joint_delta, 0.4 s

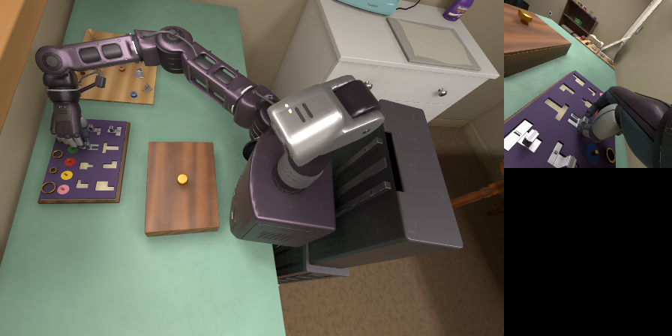R joints 89 39 -96 67 136 -78 -78, 522 -129 835, -12 10 -99, -17 98 12, 1, tips 13 29 104, 13 49 105, 6 37 59, -8 35 52, -18 34 47. Torso joints 525. Base. Camera 195 201 1490, -16 -47 -87, -97 -9 23

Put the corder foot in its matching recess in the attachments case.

R499500500499500500499502t500498500i500502500m500500500r500500500l500499500 B500500500
